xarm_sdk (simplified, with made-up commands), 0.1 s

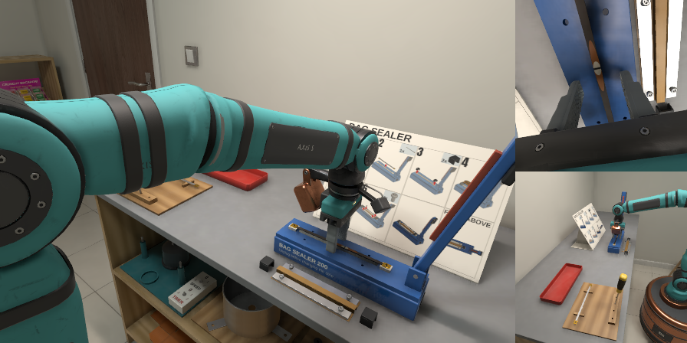R 570 -247 78, 0 0 -100, -96 28 0, 46. Base. Camera -42 -281 518, 85 32 -42, 36 -93 2
arm.set_servo_cartesian([570.0, -247.1, 78.0, -179.7, -0.1, -106.4])
arm.set_gripper_position(356)
base.move(0.0, 0.0, 0.0)

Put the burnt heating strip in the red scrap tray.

arm.set_servo_cartesian([569.9, -247.5, 77.8, -179.7, -0.1, -106.4])
arm.set_gripper_position(47)
